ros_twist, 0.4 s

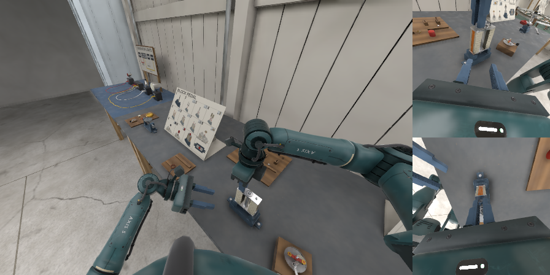R 362 -173 142, -1 -1 -100, 65 -76 0, 9. L 359 -62 94, -17 -93 -34, -98 19 -3, 40. Base. Camera 115 -13 546, 79 -11 -60, -14 -99 0

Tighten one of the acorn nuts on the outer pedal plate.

right_twist: {linear: {x: 0.000, y: 0.000, z: 0.000}, angular: {x: -0.01, y: -0.02, z: -1.33}}
right_gripper: {position: 0.000}
left_twist: {linear: {x: 0.000, y: 0.000, z: 0.000}, angular: {x: 0.00, y: 0.00, z: 0.00}}
left_gripper: {position: 0.040}
cmd_vel: {linear: {x: 0.000, y: 0.000}, angular: {z: 0.000}}
